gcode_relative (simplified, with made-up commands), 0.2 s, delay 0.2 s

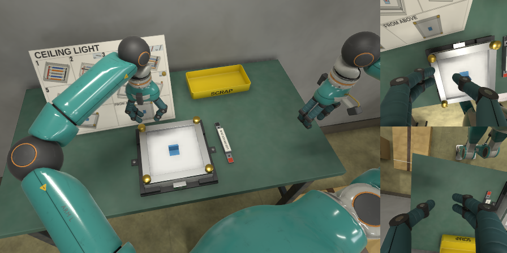R 309 -348 186, 0 0 -100, 0 100 0, 33, tips 0 -26 146, 12 24 147, -12 24 147. L 538 75 146, -1 -1 -100, -48 -88 1, 33, tips 0 26 145, 12 -24 146, -12 -24 146. Base. Camera 65 158 738, 53 -25 -81, -41 -91 1

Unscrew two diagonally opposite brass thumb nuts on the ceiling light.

T1 G91 G1 X0.0 Y0.0 Z0.0 A0.0 B0.0 C0.0 S32.4
T2 G91 G1 X5.0 Y2.9 Z-14.1 A0.0 B-0.1 C-1.0 S32.9
